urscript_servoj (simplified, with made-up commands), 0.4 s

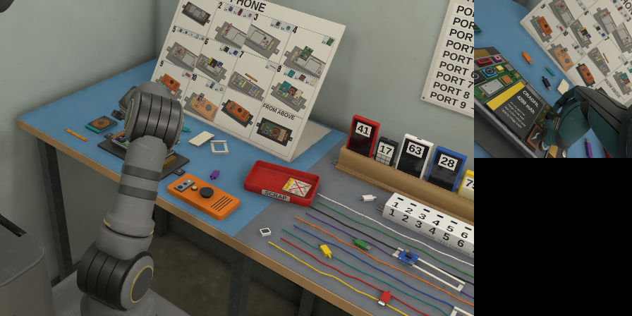R joints -9 29 38 97 -62 46 80, 490 282 27, -1 0 -100, 100 -1 -1, 8, tips 14 24 90, 15 54 91, 5 37 62. Torso joints 404. Base. Camera -364 -495 804, 69 45 -56, 58 -81 7
servoj([-0.1576, 0.5105, 0.6653, 1.6878, -1.0859, 0.7995, 1.3959])
rq_move(228)
set_thumb([0.014, 0.024, 0.090])
set_index([0.015, 0.054, 0.091])
set_middle([0.005, 0.037, 0.062])
set_torso([0.404])
set_base([0.000, 0.000, 0.0000])

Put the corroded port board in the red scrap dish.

rq_move(254)
set_thumb([0.014, 0.029, 0.090])
set_index([0.016, 0.047, 0.091])
set_middle([0.004, 0.037, 0.063])
